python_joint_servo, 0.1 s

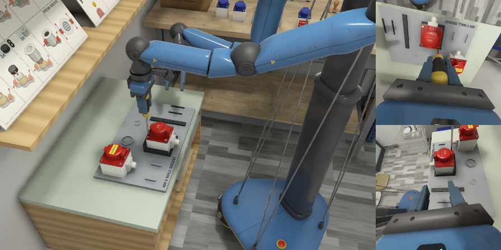R joints 46 -2 107 52 -108 94, 412 -315 163, 43 64 -64, 83 -55 0, 47. L joints -39 56 40 0 -96 -4, 582 -185 233, 0 0 -100, 68 73 0, 30. Torso joints 845. Base. Camera 868 694 1025, -33 -64 -69, -89 46 -1
right.servo_j([0.794, -0.043, 1.859, 0.911, -1.885, 1.632])
right.gripper.move(0.047)
left.servo_j([-0.673, 0.985, 0.693, 0.002, -1.676, -0.076])
left.gripper.move(0.030)
torso.move(0.845)
base.move(0.000, 0.000, 0.000)

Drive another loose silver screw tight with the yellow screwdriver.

left.servo_j([-0.676, 0.980, 0.701, 0.002, -1.679, 0.398])
left.gripper.move(0.000)
